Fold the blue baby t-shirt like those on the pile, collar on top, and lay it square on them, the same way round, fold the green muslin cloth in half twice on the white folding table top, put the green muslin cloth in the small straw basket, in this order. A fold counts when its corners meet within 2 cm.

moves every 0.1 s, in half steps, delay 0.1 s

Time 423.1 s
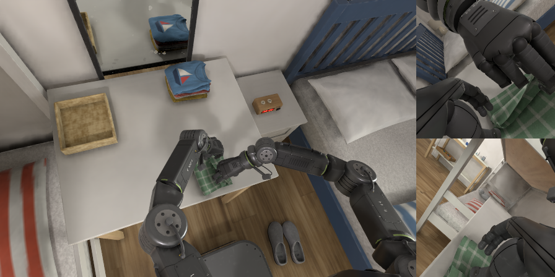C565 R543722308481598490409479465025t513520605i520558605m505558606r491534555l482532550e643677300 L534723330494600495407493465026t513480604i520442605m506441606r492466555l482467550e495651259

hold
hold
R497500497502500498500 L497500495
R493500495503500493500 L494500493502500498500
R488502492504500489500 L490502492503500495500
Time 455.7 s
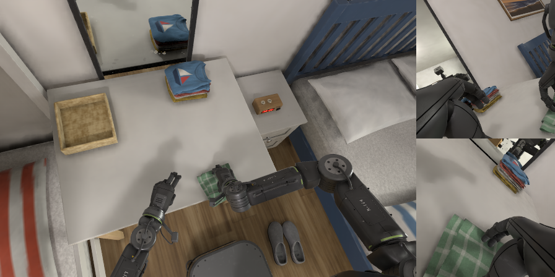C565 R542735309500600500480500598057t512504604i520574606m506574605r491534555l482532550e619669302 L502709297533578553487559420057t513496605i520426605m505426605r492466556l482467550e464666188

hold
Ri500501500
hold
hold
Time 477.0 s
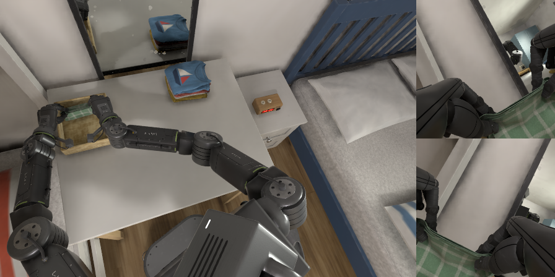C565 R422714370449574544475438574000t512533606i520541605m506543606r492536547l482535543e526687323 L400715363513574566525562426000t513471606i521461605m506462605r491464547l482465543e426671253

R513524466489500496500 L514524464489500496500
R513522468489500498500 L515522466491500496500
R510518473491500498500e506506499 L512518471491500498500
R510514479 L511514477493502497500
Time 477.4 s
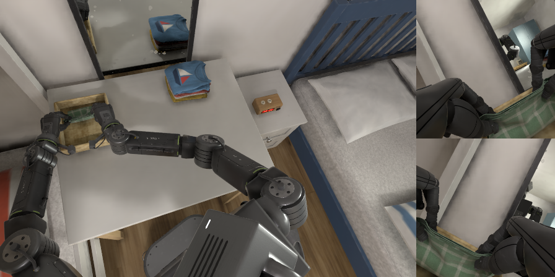C565 R424718365450577540473443577000t512533606i520541605m506543606r492536547l482535543e528690322 L402718358515577562527558423000t513471606i521461605m506462605r491464547l482465543e422671247

R507510484496500499500 L509508484
R506506490498500498500 L506504490
L505500493498500500500
hold
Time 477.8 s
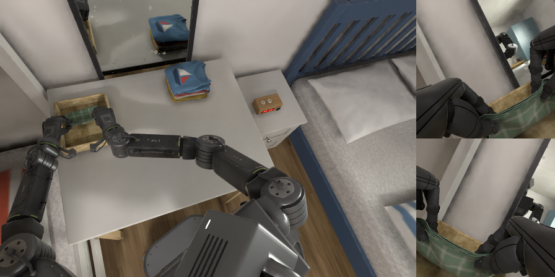C565 R425721362451578538473445579000t512533606i520541605m506543606r492536547l482535543e529691322 L403721355516578560527555421000t513471606i521461605m506462605r491464547l482465543e420671244

hold
L504498499
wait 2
R503500497 L503500497
R505500493498500500500 L505502493500500498500
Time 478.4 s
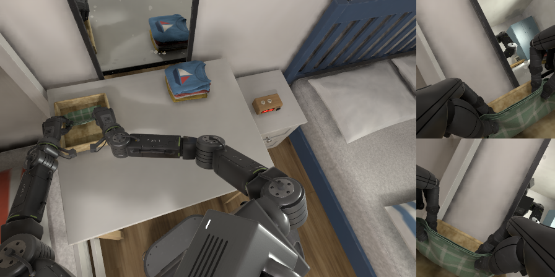C565 R425721362451579538473445579000t512533606i520541605m506543606r492536547l482535543e529691322 L403721354516579559527554421000t513471606i521461605m506462605r491464547l482465543e420671244

R506504490 L506504490
R506504490498500498500 L508504488498500498500
R508506488498500498500 L508506488
R508506488496500499500 L508506488498500498500
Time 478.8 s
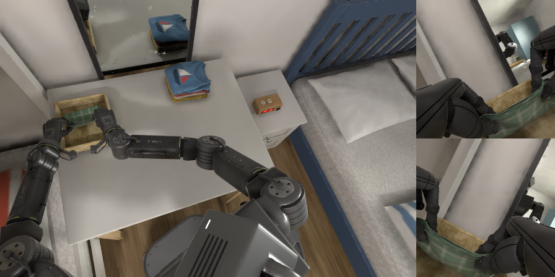C565 R426722361452579537473446580000t512533606i520541605m506543606r492536547l482535543e529692322 L404722353516579559527554420000t513471606i521461605m506462605r491464547l482465543e420672243

R508506488 L508506488498500498500
R506504488 L508506488
R506504490498500500500 L506506488
R506504492 L506504490498502500500
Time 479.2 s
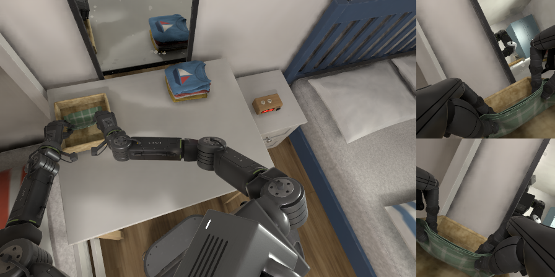C565 R427723359452580535473448581000t512533606i520541605m506543606r492536547l482535543e530693321 L405723351517580558528552420000t513471606i521461605m506462605r491464547l482465543e419672241

R505502495
hold
hold
hold
R502498500
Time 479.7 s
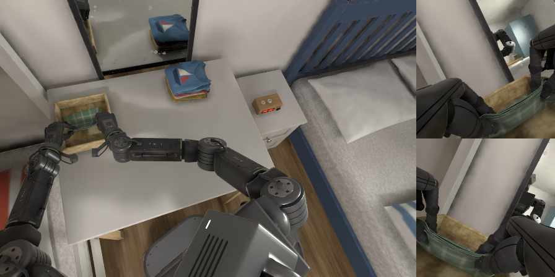C565 R427724358452580535473448581000t512533606i520541605m506543606r492536547l482535543e531693321 L405724351517580557527552419000t513471606i521461605m506462605r491464547l482465543e418672240

R502498502t502516494i499495498m498494496r500500501l500500501 L502496500500498500500t501484494i498504498m498504497r500500501l500500501
R501496504t501503497i501505500m499504498r500498503l501499503 L500496502t500495497i501492501m500493499r500500503l500500502
R501494506t501490499i501515500m499513499r500497505l501498506 L501494504t499507498i500484501m500483500r500502507l501502506
R499494506t501486499i501516500m500515499r500499504l500499503 L501494506t500510499i500481501m500482500r500501505l500501504
R499494506500500498500t500485500i500515499r500500503 L502492508t499512500i500484499m500484500
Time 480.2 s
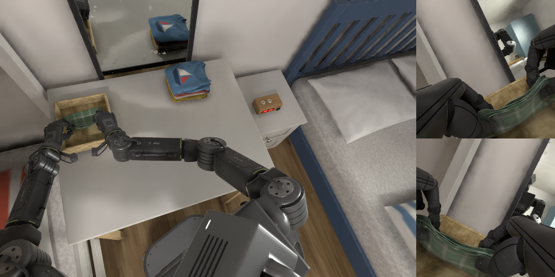C565 R427723359452580535473448581007t513530604i521549605m505551605r492534551l482533547e530693321 L405723351517580557528552419007t513472604i521452607m506451605r491466551l482466546e419672240

R499494506t500493500i499507500r500500502l500500501 L499492506498500500500t500506501i499492499m500493500r500500502l500500501
R499494506i499502500 L499492506l500500501
R501494506r500500502
R501494504l500500501 L500494502r500500501l501500501
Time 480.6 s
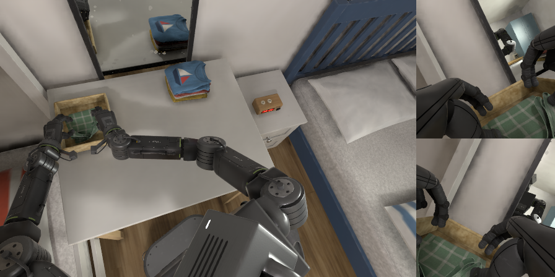C565 R426723360453581535472449581027t513519604i520559605m505559605r492534553l482533548e530692322 L404723352517581557528551419027t513481605i520441605m506441605r491466554l481467548e419670242

Rr500500502l500500501 Lr500500501l501500501
Rl500500501 L502496500
hold
Ll500501501
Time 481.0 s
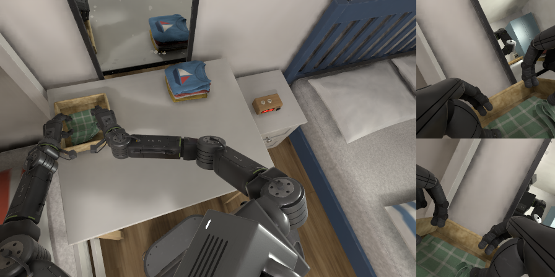C565 R426722361452581535472449581027t513520604i520559605m505559605r492534555l482533549e529692322 L404722353517581557528551419027t513480605i520441605m506441605r491466555l482467549e419670243

hold
hold
hold
hold
